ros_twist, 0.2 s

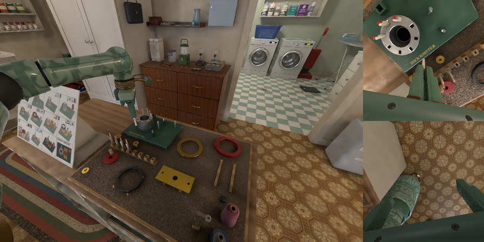R 402 -363 233, -1 0 -100, 0 -100 0, 110. L 548 416 144, -1 -1 -100, -79 -61 1, 4. Base. Camera 198 36 469, 73 33 -60, 41 -91 0

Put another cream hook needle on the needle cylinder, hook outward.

right_twist: {linear: {x: 0.000, y: 0.000, z: 0.000}, angular: {x: 0.00, y: 0.00, z: 0.00}}
right_gripper: {position: 0.110}
left_twist: {linear: {x: 0.143, y: 0.085, z: 0.020}, angular: {x: -0.01, y: 0.01, z: -1.40}}
left_gripper: {position: 0.000}
cmd_vel: {linear: {x: 0.000, y: 0.000}, angular: {z: 0.00}}
